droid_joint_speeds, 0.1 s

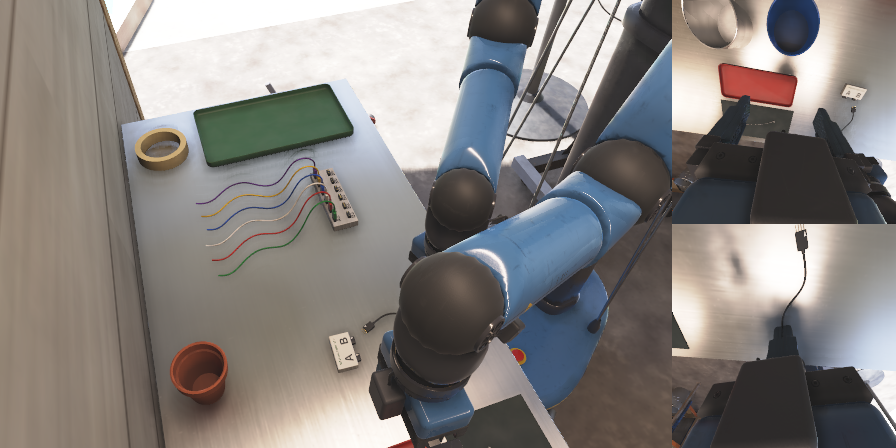R joints -48 39 48 0 -87 37, 463 215 29, 0 0 -100, 20 -98 0, 1. L joints 18 38 74 0 -108 -25, 627 398 161, 6 2 -100, -11 -99 -3, 92. Torso joints 745. Camera 778 559 729, -26 -59 -76, -91 41 0

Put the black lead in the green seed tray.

[0.09, -0.13, 0.77, 0.03, -0.54, -0.09, 1.00, 0.00, 0.00, -0.01, 0.00, 0.00, 0.00, 0.02, 0.000]
